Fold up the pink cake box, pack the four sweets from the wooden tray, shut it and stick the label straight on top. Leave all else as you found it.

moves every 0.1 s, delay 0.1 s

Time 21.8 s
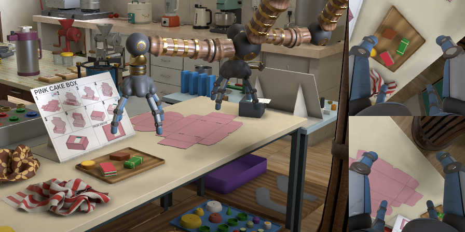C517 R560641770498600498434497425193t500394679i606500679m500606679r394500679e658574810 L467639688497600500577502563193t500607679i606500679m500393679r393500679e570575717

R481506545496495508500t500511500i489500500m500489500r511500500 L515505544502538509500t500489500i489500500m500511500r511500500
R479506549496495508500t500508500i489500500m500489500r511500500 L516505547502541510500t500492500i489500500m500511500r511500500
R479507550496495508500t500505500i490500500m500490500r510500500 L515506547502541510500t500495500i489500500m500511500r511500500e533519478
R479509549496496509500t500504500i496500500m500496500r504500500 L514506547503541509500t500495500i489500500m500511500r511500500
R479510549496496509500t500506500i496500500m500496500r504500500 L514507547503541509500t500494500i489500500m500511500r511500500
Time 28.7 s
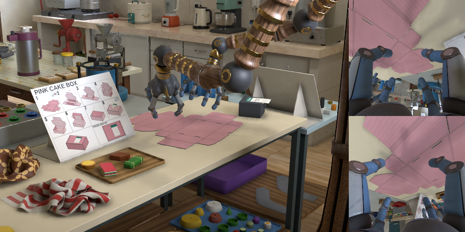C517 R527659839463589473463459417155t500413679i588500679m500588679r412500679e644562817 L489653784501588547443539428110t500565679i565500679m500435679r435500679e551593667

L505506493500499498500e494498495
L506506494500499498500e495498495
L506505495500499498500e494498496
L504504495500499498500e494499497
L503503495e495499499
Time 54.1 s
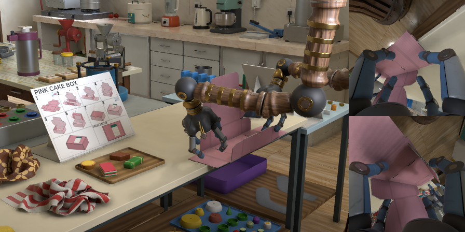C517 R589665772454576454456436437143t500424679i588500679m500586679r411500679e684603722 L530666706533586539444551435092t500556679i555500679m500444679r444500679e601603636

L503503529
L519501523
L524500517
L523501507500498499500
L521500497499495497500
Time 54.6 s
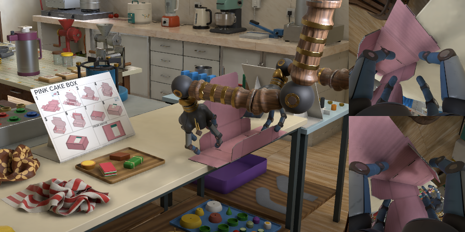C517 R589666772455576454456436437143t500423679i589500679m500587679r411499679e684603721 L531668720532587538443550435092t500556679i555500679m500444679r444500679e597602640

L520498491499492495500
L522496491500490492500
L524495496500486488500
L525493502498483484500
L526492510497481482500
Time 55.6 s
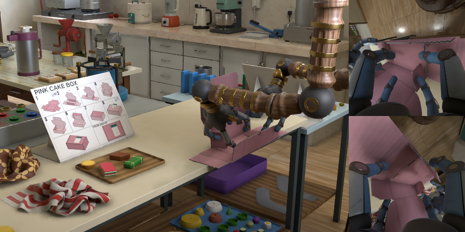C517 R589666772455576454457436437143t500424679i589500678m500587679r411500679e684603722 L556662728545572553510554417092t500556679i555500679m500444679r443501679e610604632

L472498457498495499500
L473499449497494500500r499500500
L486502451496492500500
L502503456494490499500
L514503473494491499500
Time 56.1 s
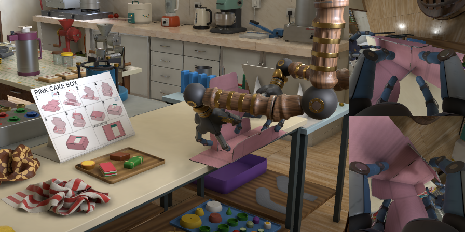C517 R589666772455576454456436437143t500424679i589500678m500587679r411500679e684603722 L546661709540573555525549417092t500556679i555500679m500444679r445499678e613604629

L522503497496493499500
L520503514497495498500
L512502522498497498500
L500500523500498498500
L489499520501498498500
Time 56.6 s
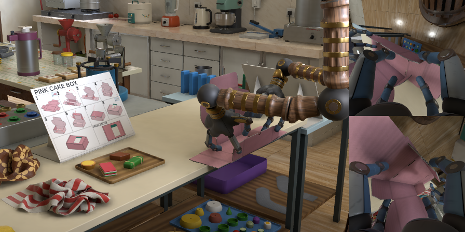C517 R589666772455576454457436437143t500424679i589500678m500587679r411500679e684603722 L554663709536576554537542417092t500556679i555500679m500444679r445499678e620603625

L485499518501499497500
L486499519502500498500t500499500
L493499522504504500500
L503500525505509502500
L513501526505510504500t500498500
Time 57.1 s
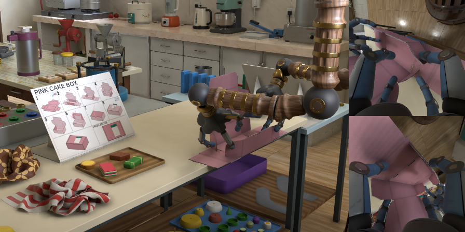C517 R589666772455576454456436437143t500424679i589500679m500587679r411500679e684603722 L548662719539573556537543418093t500557679i555500679m500444679r445499678e612604630

L520502526503510506500
L524502525501508506500
L524501525500505505500r500500501
L523502524499502504500
L522501523499500503500
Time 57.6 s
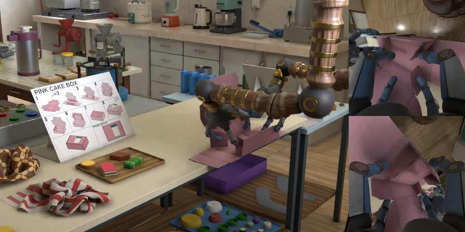C517 R589666772454576454456436437143t500424679i589500679m500587679r411500679e684603722 L558663733541575552519549415092t500555679i555500679m500444679r444500679e610604633

L515501516
L506500507500500500500r500499500
L497499495
L488498484502500500500t500501500
L478497473504500500500
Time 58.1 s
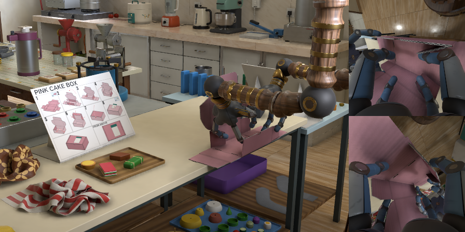C517 R589666772454576454457436437143t500424679i589500679m500587679r410500679e684603722 L563664740540577551517548414091t500555679i555500679m500444679r445500679e611604633

L470497462504500499500t500499500i499500500m500501500r501499500
L468497457505499501500t500493500i493500500m500507500r507500500
L472498457506498503500t500488500i488500500m500512500r513500500
L485501460507495507500t500496500i496500500m500504500r504500500
L501505464508491513500t500492497i488500496m500512496r513500496e548495475
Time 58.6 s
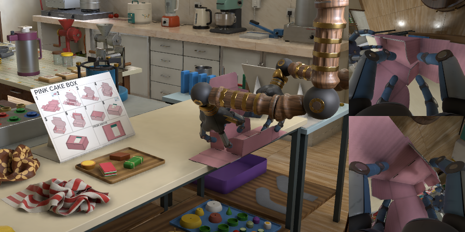C517 R589666772455576454456436437143t500424678i589500679m500587679r410500679e684603722 L547662718535572560518558420075t500547679i548500679m500452679r453500679e617603627

L511506467509488517500t500497500i497500500m500503500r504500500
L514506468510487518500t500497499i496500499m500504499r505500499e565484465
L514506468511487518500t500492498i489500497m500511497r511500497e559479458
L511506471509488516500t500500501i500500501m500501501r499500501e547477457
L508505476507490513500t500497500i496500499m500504499r505500499e533479463
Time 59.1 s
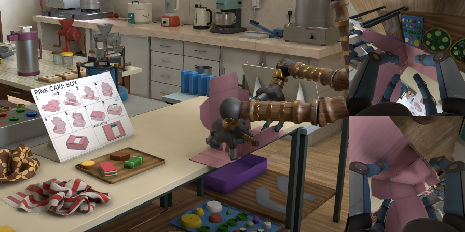C517 R589666772454576454457435437143t500424679i589501679m500587679r410500679e684603722 L551665702503566575514574434063t500541677i540500677m500459677r461500677e643597612

L505504485505493508500t500504502i506500502m500495502r494500502e520486477
L503502494
Li504500502m500496502
hold
L500500500
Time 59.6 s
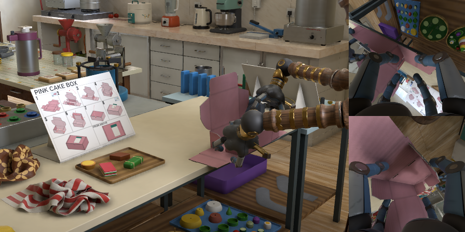C517 R589666772454576454457436437143t500424679i589501679m500587679r410499679e684603722 L553666695487560579510580441065t500542679i542500678m500458678r459500678e653591601

hold
hold
L501511502501498500500
Rt500491501i493500501m500496501r507501501 L501521503502496501500
Rt500494501i488500501m500490501r512501501 L501524503502495501500
Rt500495501i486499501m500489501r514500501 L501522504502496501500
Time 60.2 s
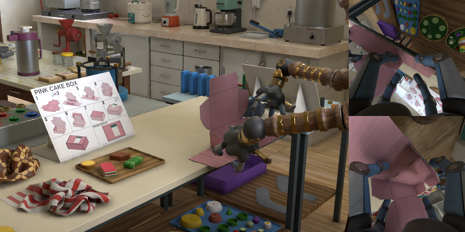C517 R589666772454576454457436437141t500424679i588501679m500585679r411500679e684603722 L553672696483558579512581443066t500542679i543500679m500457679r458500678e653591602

Rt500498501i485499501m500489500r515500501 L496514510501497500500
Rt500500501i487499500m500491499r513499500 L490505516500499500500
Rr511499499 L486500520
L487499519
Rt500495500i492499500m500501500r507499500 L493491513499502502500
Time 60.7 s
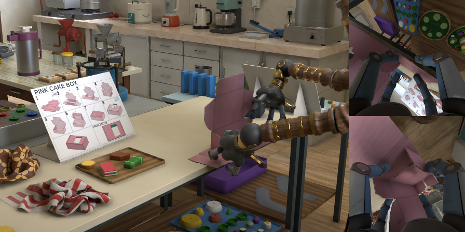C517 R589666772454575453457435437122t500429679i579501679m500571679r422501679e684603722 L548677704480557580513582444066t500543679i543500679m500457679r458500678e648594606

Rt500493500i495499500m500504500r504499500 L500483506499504504500
Rt500491500i497499500m500506500r502499500 L503478503498508506500
R500504497t500489500i499499500m500506500r501500500 L505478502497512507500
Ri499499500m500505500r501501500 L507481504495517507500
Rt500489501m500504500r502501501 L509484506492522507500
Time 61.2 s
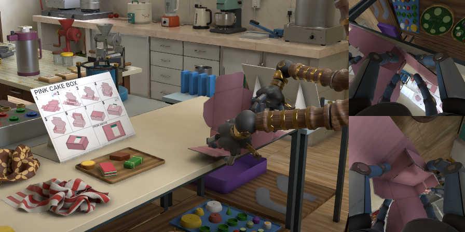C517 R589666771453574452458434438127t500429678i582501679m500576679r418499678e684603722 L549668707487559580497580440067t500544679i543500679m500457679r458500678e646595605

Rt500488501i498499500m500503500r502501501 L509487508490523508500
Rr502501501 L511489509489523509500t500497500
Ri497499500m500502500 L513490509488523509500t500497499
Ri497500501 L514489511487522510500t500496499
L517489515486521510500
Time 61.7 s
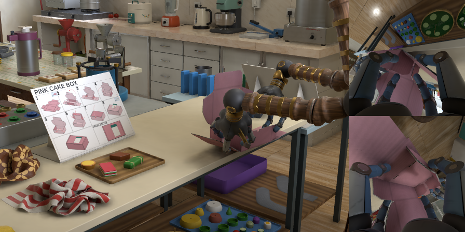C517 R589666771453574452458433438130t500430679i585500678m500580679r415499679e684603723 L555662711508574567457563435069t500545680i543500679m500457679r458500678e635597605

Rt500487500m500501500r504501500 L520490518484519509500t500495499
L522493521481515509500t500494498
L520496522480510509500
L513498515487505506500
L504497505495502502500
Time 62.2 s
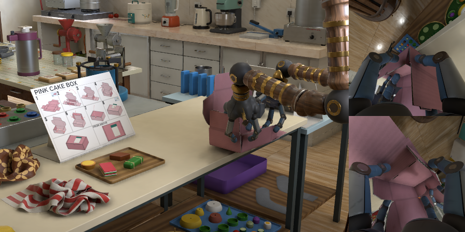C517 R589666771454574452458434438131t500429678i586500679m500580679r415499678e684603723 L565659720508593536431531435066t500543679i543500679m500457679r458500678e623601612

L497489496498498500500
L491479492499495499500
L484468487499493498500
L478460483498490497500
L472465481497486496500
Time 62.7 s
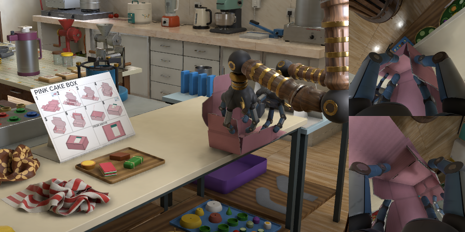C517 R589666771454574452458434438132t500429678i586500679m500580679r415499678e684603722 L558646714506594534439530427064t500540678i543500679m500457679r458500678e621602615

Rt500491501i491500500m500496500r508501501 L465478479496483495500t500500499
Rt500492501i490500500m500494500r510501501 L457495478496479492500t500501500
Rt500491501i492500500m500496500r508501501 L451509477496476490500t500502501
Rt500490501i495500500m500501500r505500500 L452518473498476488500
Rt500489501i497499500r503500500 L456523469500478487500t500502501
